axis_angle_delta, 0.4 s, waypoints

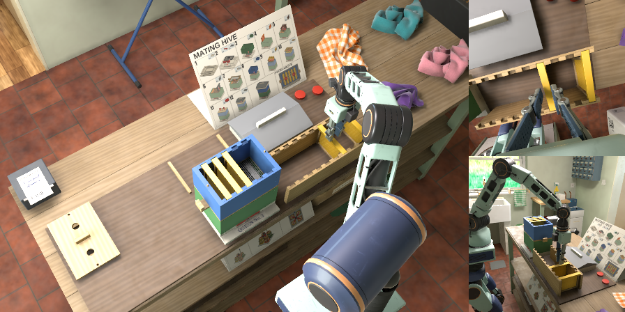R 420 -312 1003, 0 1 -100, 1 -100 -1, 23. Base. Camera -152 502 2403, 42 -30 -86, -56 -83 2

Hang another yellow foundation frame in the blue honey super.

position: -0.1 0.0 -2.1
base: 0.0 0.0 0.0
